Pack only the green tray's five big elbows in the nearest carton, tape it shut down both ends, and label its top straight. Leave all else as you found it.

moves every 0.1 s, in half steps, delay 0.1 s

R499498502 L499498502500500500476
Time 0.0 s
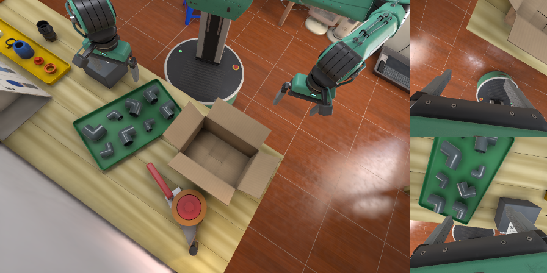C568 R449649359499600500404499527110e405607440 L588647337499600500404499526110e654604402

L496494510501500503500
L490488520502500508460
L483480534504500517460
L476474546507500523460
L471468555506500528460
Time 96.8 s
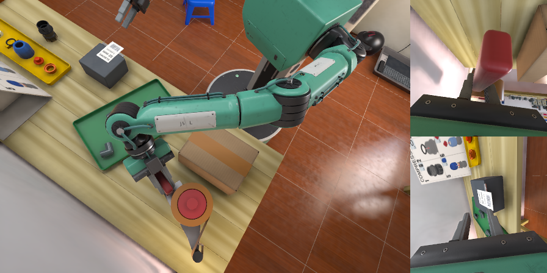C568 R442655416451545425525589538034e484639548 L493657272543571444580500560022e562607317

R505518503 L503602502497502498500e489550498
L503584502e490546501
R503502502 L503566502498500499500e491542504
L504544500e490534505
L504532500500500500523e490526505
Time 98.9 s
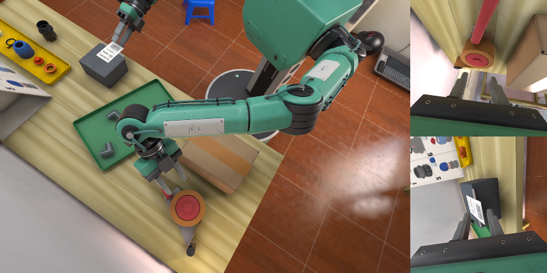C568 R437669405451545426525589538026e477647538 L500656275545575451568507573045e568605312

R502496501 L535460512500476512500e523474493
R503502502 L524472508500484507500e512476503
L511486505501492503500
hold
hold
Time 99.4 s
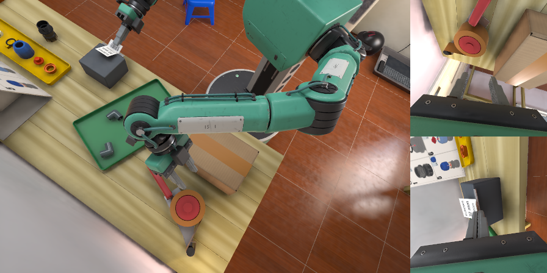C568 R436668405450545425525590537000e476647538 L507647278546579459553513584045e574599310

hold
R503482502 L511498505500494504496
R504458500 L521498508499486509490
R510432492502498501500 L533498511500478512500e523486489
R522422483502494501500e486476482 L540498515500472514494e530476490
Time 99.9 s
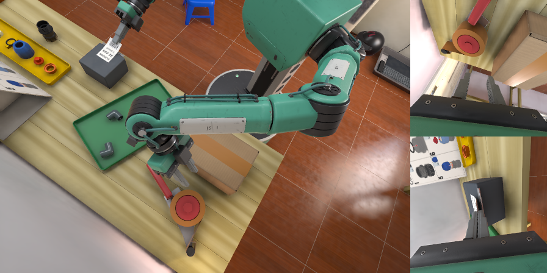C568 R436665405451545426525589537000e476646537 L508647279546580461548514587035e576598308

R543444461500482500500 L543496517499468516500e536480484
R562472437500470500500 L543498517499468516494e540490478
R571490424500464500500 L542502516501468517500e545496474
R575494421500462500500 L542500516501466517494e546496475
R578494424500462500500 L543498517499466516500e547496477
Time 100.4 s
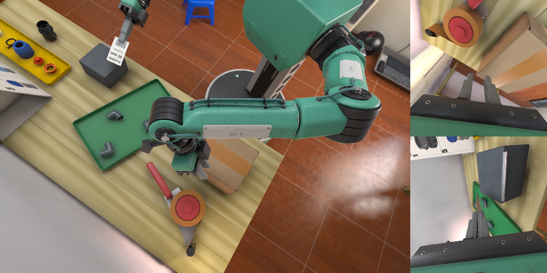C568 R448653393466546418517589542000e471643529 L519647283543586474520519596023e588593303

R579492426498464499500 L542498519499468516494
R579492426498464499500 L541498518501468517500
R577492425500464500500 L540498515501468517496
R577492425500462500500 L542498516501468517500
R576494427500462500500e478504421 L541498518499466516495
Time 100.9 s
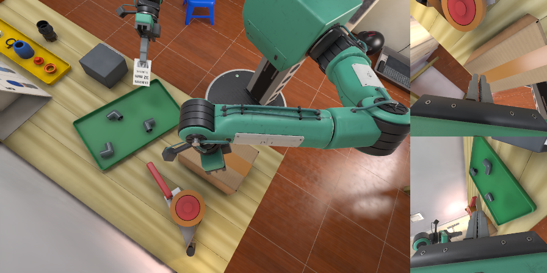C568 R468652372495546411503589546000e463645512 L529647288536592486487520597003e603592297

R576494430499464502500e482502416 L541496518499466516500
R576492430499464502500e485508411 L539498517499468516500e557500488
R576494430500464500500e491514405 L540498515501468517500e558500489
R575492431498464499500e497518399 L539496517501468517500
R575494431498464499500e501520400 L539496517499468516500
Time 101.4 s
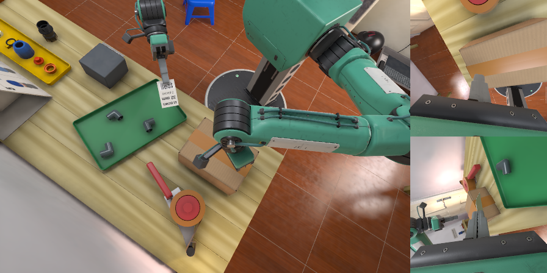C568 R488651352526546415487589544000e459646488 L540647292524597495455516588000e620592293

R574494433500464500500 L539498517499468516500
R574492433500464500500 L539498517499468516500
R574492433500464500500 L539496517501468517500
R574494433500464500500 L537496516499468516500
R573494435498464499500e535508387 L535496515499470516500
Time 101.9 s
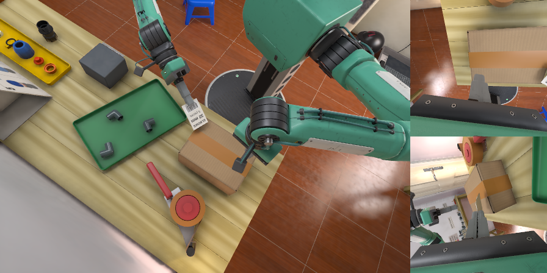C568 R508649334553546429473589537000e462651460 L550647297510600499429507570000e638594290

R571494438497466501500 L528496512500476512500
R566492442499468502500 L520496510500484507500
R552494454500474500500 L509498508500492504500
R535496470498482499500
R517498487
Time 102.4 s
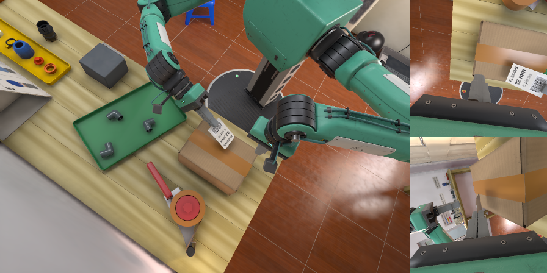C568 R526648317572546448463589527000e472652433 L556646299500600500416500555000e649598290

R506498499500498500500
hold
hold
hold
hold
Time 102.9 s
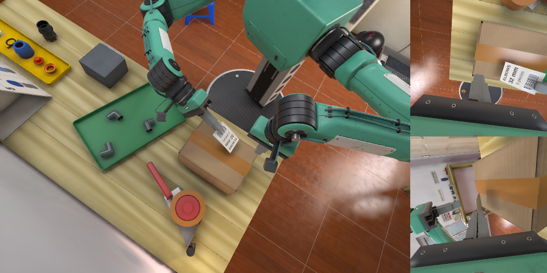C568 R528648315574545451462589525000e474652429 L556646299500600500416500555000e649598290

R500496504 L498496503
R497496505 L497496505
R497498505
hold
hold
hold
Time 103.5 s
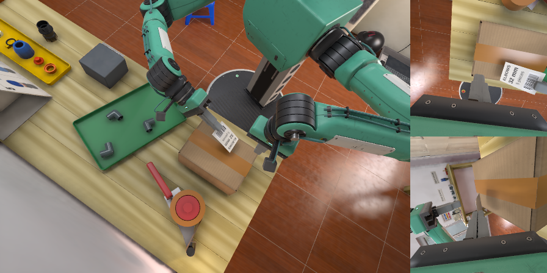C568 R528648315574545451462589525000e474652430 L556646299500600500416500555000e648598290

R502514504 L493508512
R507532504 L480520521
R505542503 L466536533e458490500
R503540502 L459546540e451488500
R503536502 L461546540
